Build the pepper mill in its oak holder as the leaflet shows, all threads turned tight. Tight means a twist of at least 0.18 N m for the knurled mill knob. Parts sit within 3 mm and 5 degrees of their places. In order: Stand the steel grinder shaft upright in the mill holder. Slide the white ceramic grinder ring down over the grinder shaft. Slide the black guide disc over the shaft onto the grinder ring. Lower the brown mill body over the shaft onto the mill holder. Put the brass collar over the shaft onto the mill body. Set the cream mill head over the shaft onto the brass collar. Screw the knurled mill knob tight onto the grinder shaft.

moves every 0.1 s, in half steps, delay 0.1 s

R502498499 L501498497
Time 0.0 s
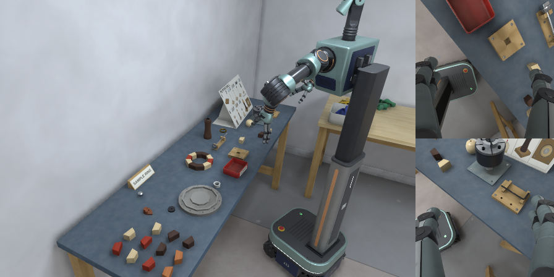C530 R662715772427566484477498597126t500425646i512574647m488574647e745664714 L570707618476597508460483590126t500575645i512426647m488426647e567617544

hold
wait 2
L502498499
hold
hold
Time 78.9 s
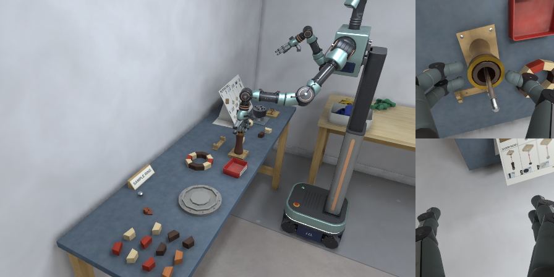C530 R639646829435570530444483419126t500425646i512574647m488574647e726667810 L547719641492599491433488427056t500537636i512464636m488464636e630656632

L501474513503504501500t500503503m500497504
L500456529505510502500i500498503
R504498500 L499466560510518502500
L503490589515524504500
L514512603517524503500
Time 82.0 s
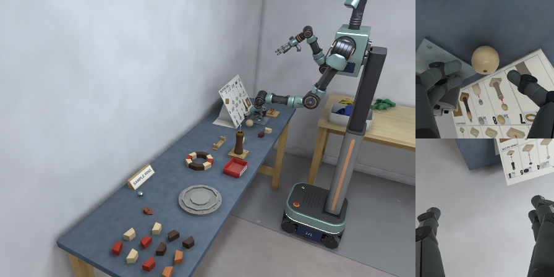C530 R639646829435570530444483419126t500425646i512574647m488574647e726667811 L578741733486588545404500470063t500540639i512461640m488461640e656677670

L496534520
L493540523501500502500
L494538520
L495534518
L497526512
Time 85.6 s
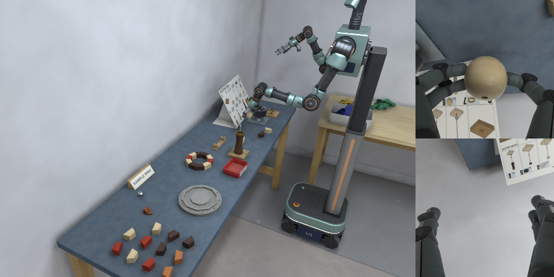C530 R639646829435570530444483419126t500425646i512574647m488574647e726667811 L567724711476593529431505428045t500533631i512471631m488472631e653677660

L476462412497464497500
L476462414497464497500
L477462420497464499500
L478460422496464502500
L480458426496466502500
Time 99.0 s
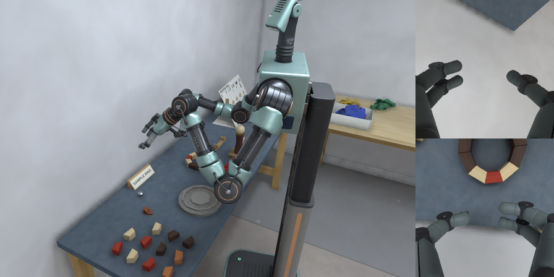C530 R464717627500600500470500404036t500473629i512526631m488526631e541672608 L434646489431570519491517402061t500539638i512462639m488462639e513668448

B520559510
B520557510
B519555510
B518554510
B516550509
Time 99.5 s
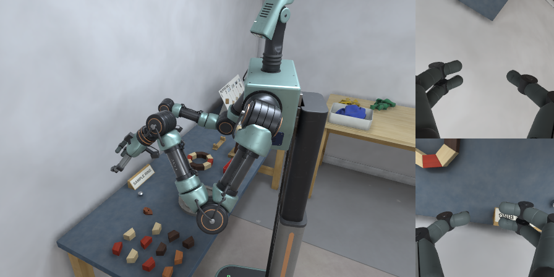C530 R443717592500600500474500403036t500473629i512526631m488526631e520672577 L419646453430570516495517402061t500539638i512462639m488462639e499668415

B515547509
B515546509
B515542508
B513538506
B512535506
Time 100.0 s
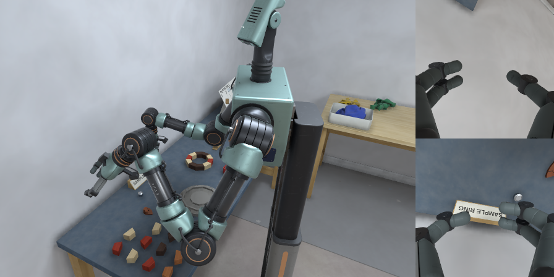C530 R427717564500600500478500403036t500473629i512526631m488526631e505672552 L408646424430570514498517402061t500539638i512462639m488462639e490668389

B511532506
B510528505
B508525504
B507521504
B506517504
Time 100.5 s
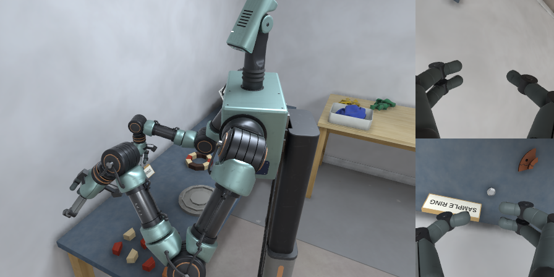C530 R418717546500600500480500402036t500473629i512526631m488526631e496672535 L401646406429570512500517402061t500539638i512462639m488462639e484668372

B505514503
B504510502
B502506501
hold
hold
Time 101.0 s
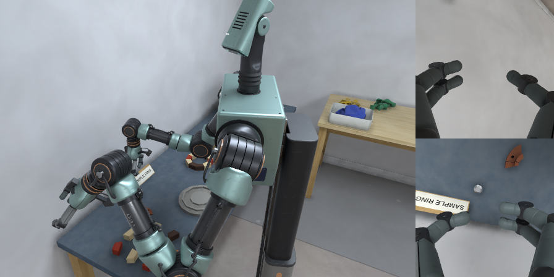C530 R413717538500600500481500402036t500473629i512526631m488526631e492672528 L398646398429570512501517402061t500539638i512462639m488462639e481668365

hold
hold
hold
hold
hold
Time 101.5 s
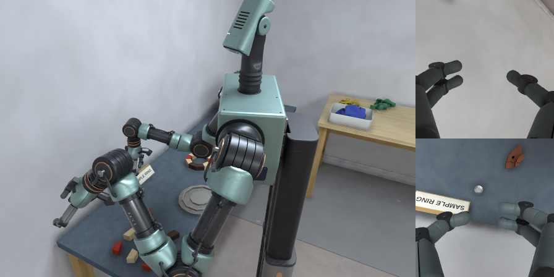C530 R414717539500600500481500402036t500473629i512526631m488526631e492672528 L399646398429570512501517401061t500539638i512462639m488462639e481668366

hold
hold
R498518521500502500500
R492542536500506500500
R494566529
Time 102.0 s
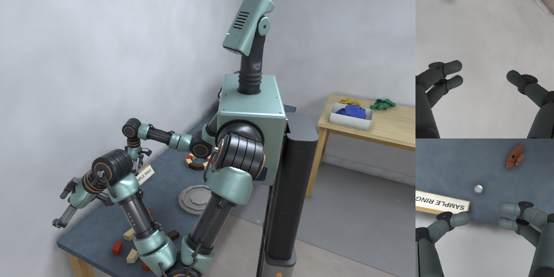C530 R413718540500600500480500402036t500473629i512526631m488526631e492671529 L399646398429570512501517402061t500539638i512462639m488462639e481668365

R499578512
R505586502
R506578499
R506566499
R504546500
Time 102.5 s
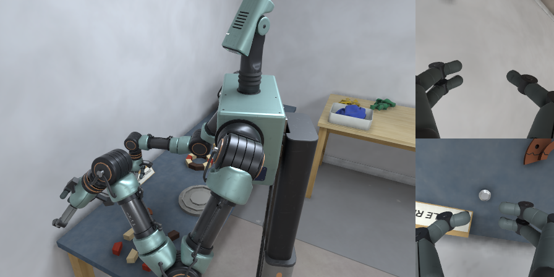C530 R413740544500600500478500402036t500473629i512526631m488526631e491671529 L398646398429570512501517401061t500539638i512462639m488462639e481668365

R503524501
hold
hold
hold
hold
hold
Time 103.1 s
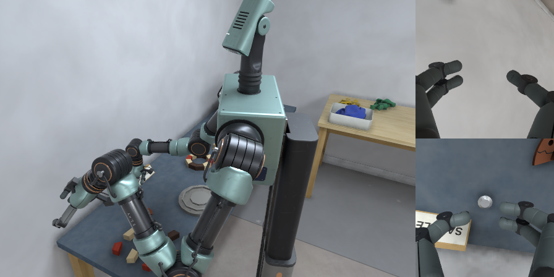C530 R413746544500600500478500402036t500473629i512526631m488526631e490670529 L399646398429570512501517401061t500539638i512462639m488462639e481668365

R502522499
R501546497
R501548497
R502542499
R502530499
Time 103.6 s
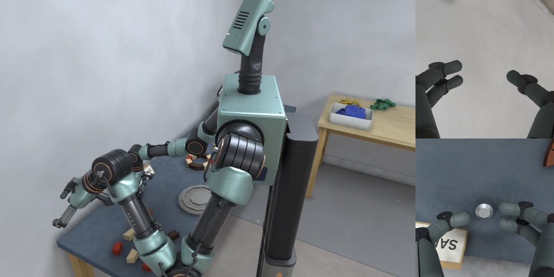C530 R413755544500600500478500402036t500473629i512526631m488526631e486669528 L398646398429570512501517401061t500539638i512462639m488462639e481668365

R504518498
R502506499
hold
R503498501
Rt500504500i500496500m500496500
Ri500495500m500495500
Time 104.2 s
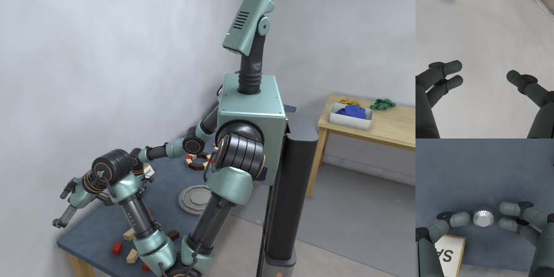C530 R413759543500600500478500402036t500473629i512526631m488526631e484667528 L399646398429570512501517401061t500539638i512462639m488462639e481668365

Rt500504500i500495500m500495500
Rt500503500i500495500m500495500
Rt500503500i500495500m500495500
Ri500495500m500495500
Rt500503500i500495500m500495500
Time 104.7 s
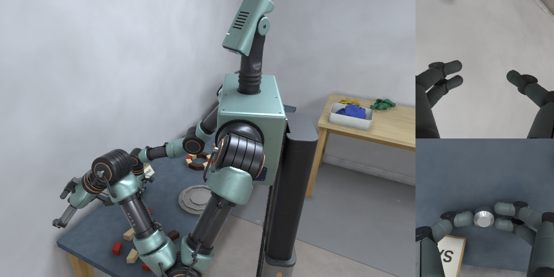C530 R413759544500600500478500402024t500478629i512519631m488519631e484667528 L399646398429570512501517401061t500539638i512462639m488462639e481668365

Rt500504500i500495500m500495500
Rt500504500i500495500m500495500
Rt500500499i500499499m500499499
Rt500502498i500498498m500498498
Rt500503497m500498498
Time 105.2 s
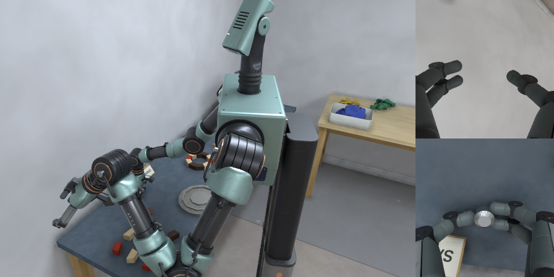C530 R413759543500600500478500402018t500479630i512515631m488515631e484667528 L399646398429570512501517401061t500539638i512462639m488462639e481668365

hold
Rt500505499i500497499m500496499
Rt500504499
Ri500496499
hold
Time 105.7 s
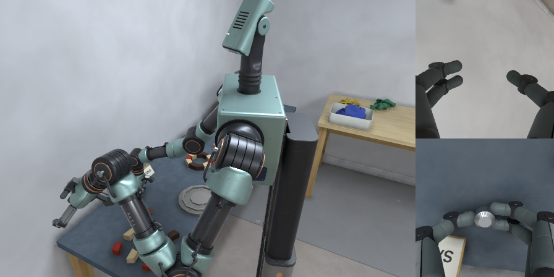C530 R413759544500600500478500402017t500481629i512515630m488515631e484667528 L398646398429570512501517401061t500539638i512462639m488462639e481668365

R503492501
R503468501
R504442505
R510422517499496498500
R516412535499490498500
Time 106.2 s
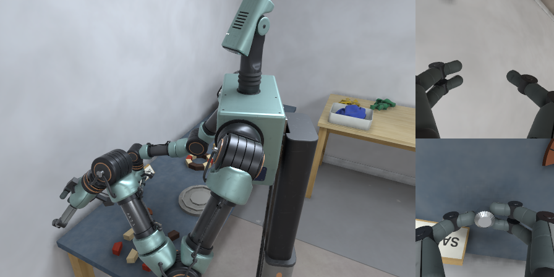C530 R413751544500600500478500402017t500480629i512514631m488515631e488669529 L398646398429570512501517401061t500539638i512462639m488462639e481668365

R522418554499484498500
R529432568498482496500
R529442579498480496500
R531446587499480498500
R531450587500480500500
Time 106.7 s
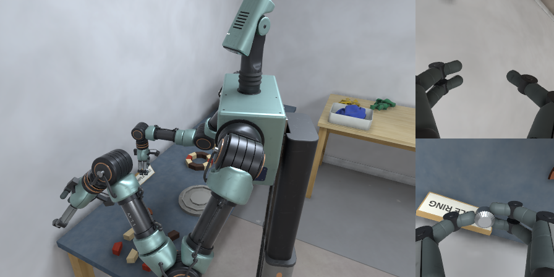C530 R420731562502600500494500400017t500480629i512514631m488515631e495670541 L399646398429570512501517401061t500539638i512462639m488462639e481668365

R530450585500480500500
R528446586500478500500
R528444586500478500500
R526446582500478500500
R526444581501478502500
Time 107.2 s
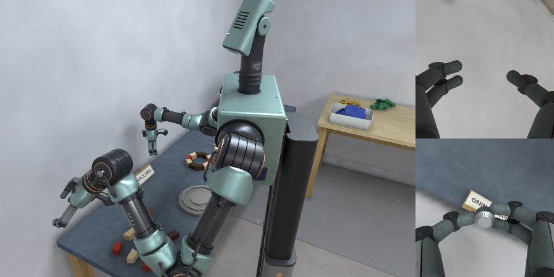C530 R427717585502600500514500401017t500480629i512514631m488515631e502662559 L399646398429570512501517401061t500539638i512462639m488462639e481668365

R527442580499478503500
R528440582499478503500
R528438582501476502500
R528440577501478502500
R528442577500486500500
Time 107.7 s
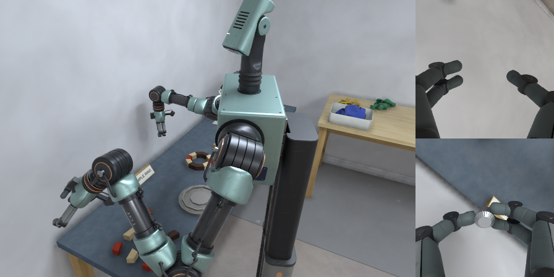C530 R434702608500600500536500407017t500480629i512514631m488515631e507650574 L399646399429570512501517401061t500539638i512462639m488462639e481668365

R529446573502492499500
R525454559
R520466544
R512480521
hold
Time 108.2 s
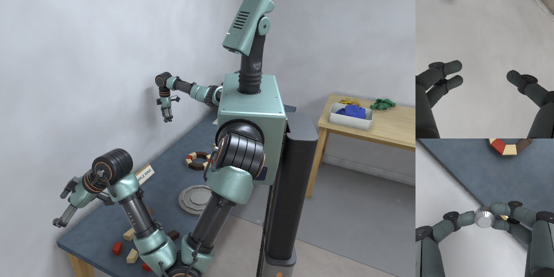C530 R440691624500600500540500409017t500480629i512514631m488515631e508640581 L399646399429570511501517401061t500539638i512462639m488462639e481668365

hold
R501498497
hold
hold
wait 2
R505496496
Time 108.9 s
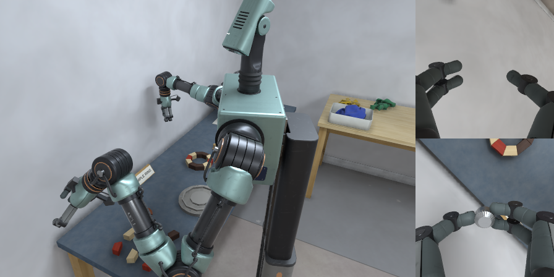C530 R440691624500600500540500409017t500480629i512514631m488515631e507639582 L399646399429570512501517401061t500539638i512462639m488462639e481668366

hold
R503494497
R503496497
hold
hold
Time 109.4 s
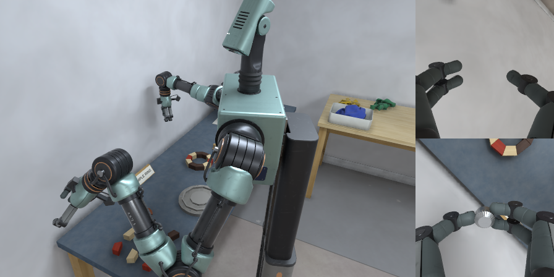C530 R440691624500600500540500409017t500480629i512514631m488515631e508639582 L399646399429570511501517401061t500539638i512462639m488462639e481668366

Rt500503499m500496497 B497500496
B489499484
B478499468
R511494500499500503500 B467499452
R518494501 B459500441
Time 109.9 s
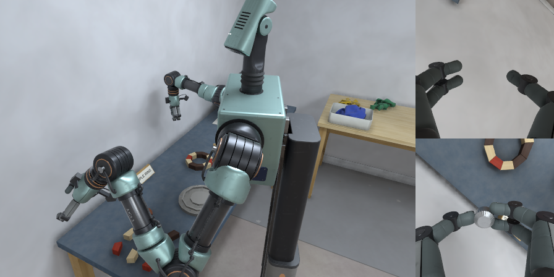C530 R456691629501600500534500406017t500480630i512514631m488514630e519639583 L400647407431570516494517402061t500539638i512462639m488462639e482668368

B454499435
B453499433
B456500437
B463500446
B471500457
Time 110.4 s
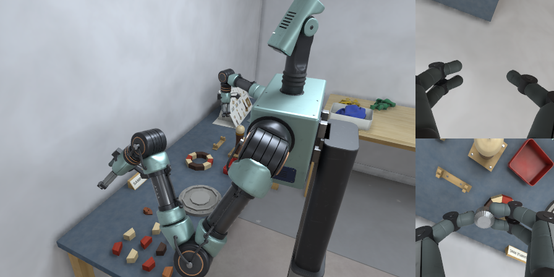C530 R527691640499600500511500401017t500480630i512514631m488514630e574639580 L420645438436569532471517406061t500539638i512462639m488462639e487668380

B482500472
hold
hold
hold
hold
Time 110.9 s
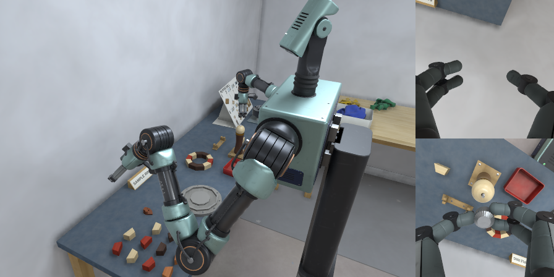C530 R545690639499600500504500400017t500480630i512514631m488514630e593639576 L424646445438570536465517408061t500539638i512462639m488462639e489668384

hold
hold
Rt500504498m500497499
hold
hold
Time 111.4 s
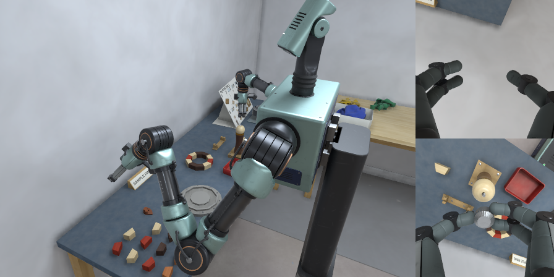C530 R545690639499600500504500400017t500480630i512514631m488514630e593639576 L425646445438570537465517408061t500539638i512462639m488462639e489668384

hold
R504514498
R512528497
R512534497
R507528497
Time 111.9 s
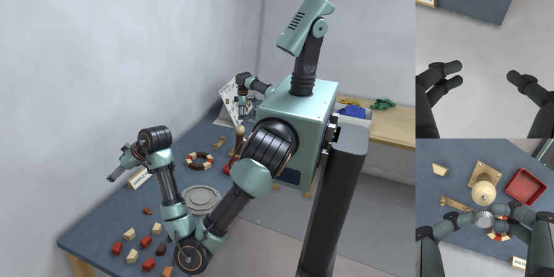C530 R546695640500600500504500400017t500480629i512514631m488514630e593640575 L424646445438570536465517408061t500539638i512462639m488462639e489668384

R503518497
hold
hold
hold
R503508497
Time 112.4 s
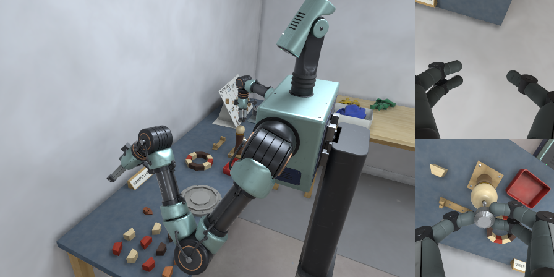C530 R546699640500600500504500400017t500480629i512514631m488514630e593641574 L424646445438570536465517408061t500539638i512462639m488462639e489668384

R505520498
R505522498
R503516497
R500512496
R500510496
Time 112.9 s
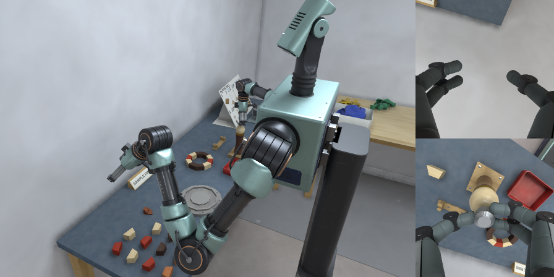C530 R547704640500600500504500400017t500480629i512514631m488514630e592643574 L424646445438570536465517408061t500539638i512462639m488462639e489668384

R501510497
R501510497
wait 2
R501498497
hold
R501498497500506500500t500505498i500496498m500496499
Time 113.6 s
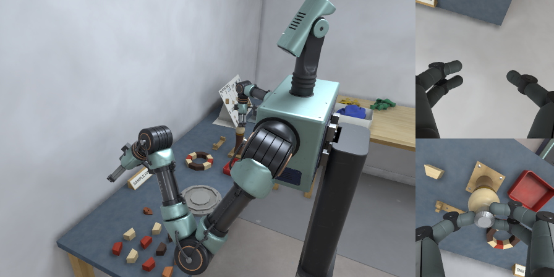C530 R546706640500600500504500400017t500480629i512514631m488514630e591644573 L424646445438570536465517408061t500539638i512462639m488462639e489668384

R501498497500530500500t500506497i500495497m500495498
R501498497500558500500
R501498497500584500500t500507497i500494497m500494498
R503498497500602500500
R503498497500610500500
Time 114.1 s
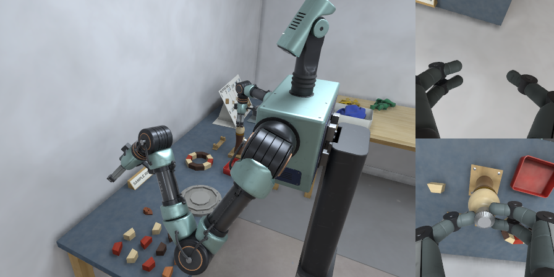C530 R546706640500600500466500406016t500481629i512513630m488514630e590644573 L424646445438570536465517408061t500539638i512462639m488462639e489668384

R501498497500610500500
R501498497500612500500
R501498497500610500500
R503498497500610500500
R503498497500612500500
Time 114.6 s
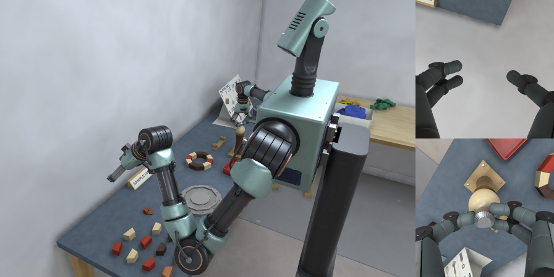C530 R546706640500600500402500480016t500481629i512513630m488514630e590644573 L424646445438570536465517408061t500539638i512462639m488462639e489668384

R501498497500610500500
R501498497500610500500
R501498497500610500500
R503498497500610500500
R501498497500612500500
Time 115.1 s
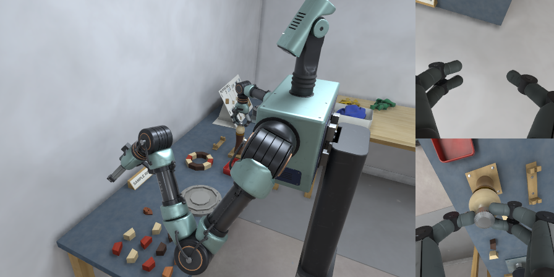C530 R546707640500600500433500574016t500481629i512513630m488514630e590644573 L424646445438570536465517408061t500539638i512462639m488462639e489668384

R501498497500608500500
R501498497500608500500
R503498497501610502500
R501498497501610502500
R501498497500610500500
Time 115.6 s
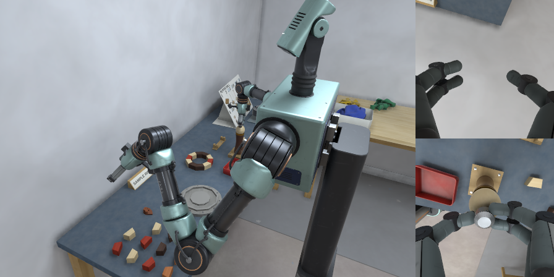C530 R546707640500600500529500596016t500481629i512513630m488514630e590644573 L424646445438570536465517408061t500539638i512462639m488462639e489668384

R501498497500610500500
R501498497500610500500
R501498497500612500500
R501498497500612500500
R501498497500610500500
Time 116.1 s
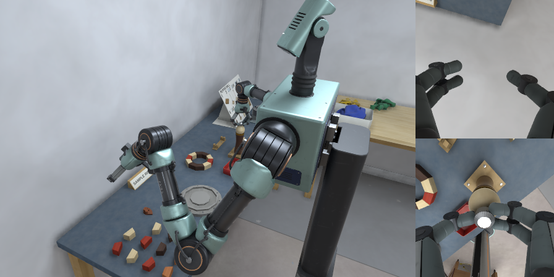C530 R546707640500600500597500524016t500481629i512513630m488514630e590644573 L424646445438570536465517408061t500539638i512462639m488462639e489668384

R503498497500606500500t500505498i500496499m500495498
R503498497500596500500t500502499i500499499m500498499
R501498497500576500500t500499500i500501500m500501500
R501498497500542500500t500498500i500502500m500502500
R501498497500516500500t500497500i500503500m500503500
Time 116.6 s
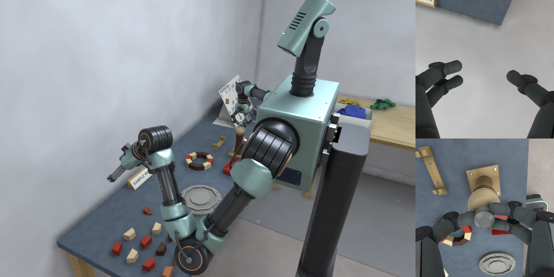C530 R546707640500600500579500439017t500480629i512514630m488515631e590644573 L424646445438570536465517408061t500539638i512462639m488462639e489668384

Rt500496500i500504500m500504500
hold
R501496497502498499500t500499500i500504500m500504500
R500496496502474499500t500501500
R502498495500442500500t500502500
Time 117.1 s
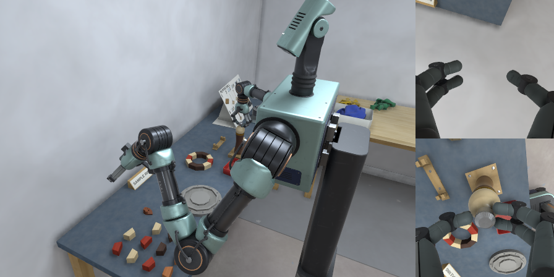C530 R546707640500600500575500434026t500476629i512518630m488519631e590644573 L424646445438570536465517408061t500539638i512462639m488462639e489668384

R503498497500414500500
R502496499500398500500i500501500
R501496497500392500500
R501498497500388500500
R503498497500386500500
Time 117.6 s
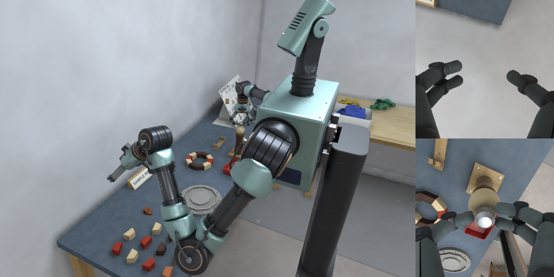C530 R546707640500600500600500506026t500478629i512521630m488521631e590644573 L424646445438570536465517408061t500539638i512462639m488462639e489668384

R501496497500388500500
R501496497500386500500
R501498497500386500500
R503498497500388500500
R503498497500388500500
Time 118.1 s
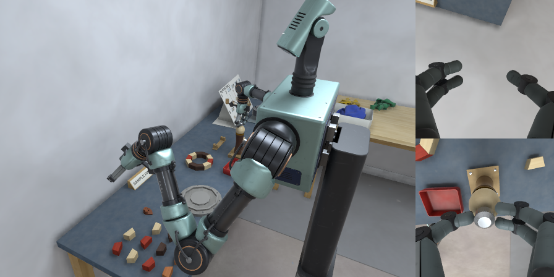C530 R546707640500600500543500590026t500478629i512521630m488521631e590644573 L424646445438570536465517408061t500539638i512462639m488462639e489668384

R501496497500386500500
R500496496500386500500
R500496496500388500500
R503498497500388500500
R503498497500388500500
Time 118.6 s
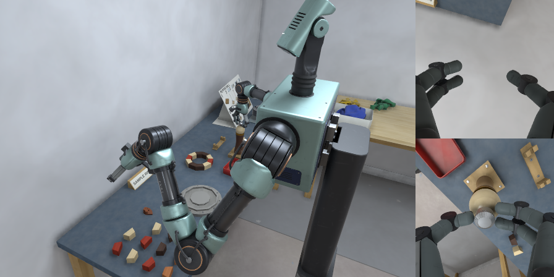C530 R546707640500600500443500582026t500478629i512521630m488521631e590644573 L424646445438570536465517408061t500539638i512462639m488462639e489668384

R503498497500386500500
R501496497500388500500
R501496497500386500500
R501498497500386500500
R501498497500386500500
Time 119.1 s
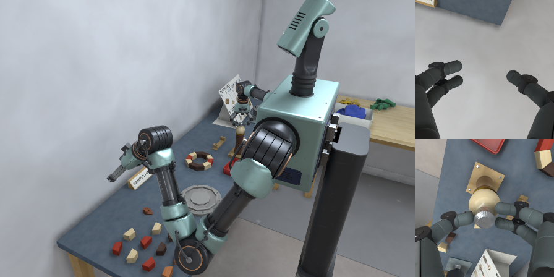C530 R546707640500600500400500492026t500478629i512521630m488521631e590644573 L424646445438570536465517408061t500539638i512462639m488462639e489668384

R501496497500388500500
R501496497500386500500
R501498497500388500500
R501498497500388500500
R503496497502388499500t500501500i500499500m500499500
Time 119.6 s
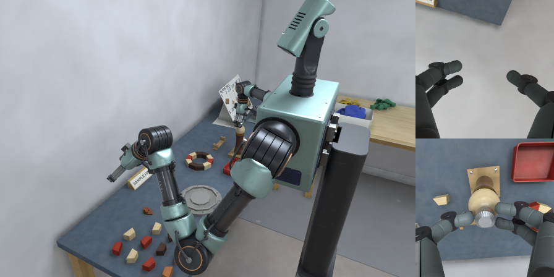C530 R546707640500600500459500409026t500478629i512521630m488521631e590644573 L424646445438570536465517408061t500539638i512462639m488462639e489668384

R503496497502398499500t500505500i500495500m500495500
R501496497500410500500
R501498497500442500500t500504500i500495500m500495500
R500498496500476500500t500498500i500495500m500500499
Rt500499499i500499499m500499499
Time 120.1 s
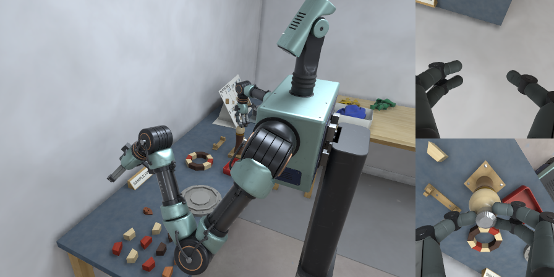C530 R546707640500600500541500409019t500481630i512517631m488517631e590644573 L424646445438570536465517408061t500539638i512462639m488462639e489668384

Rt500502498i500499499m500498499
Rt500505498i500499499m500496499
R503496497501518502500t500503499i500500499m500498500
R503496497501546502500i500499499m500498499
R501496497500576500500t500503499m500497499
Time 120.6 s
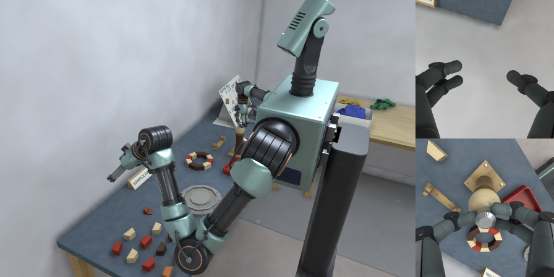C530 R546707640500600500535500406018t500481629i512516630m488517631e590644573 L424646445438570536465517408061t500539638i512462639m488462639e489668384

R501496497500598500500i500498499
R501498497500608500500t500504498i500497499m500495498
R501496497500610500500t500504498
R501496497500612500500t500505498i500496499
R501496497500610500500m500495498
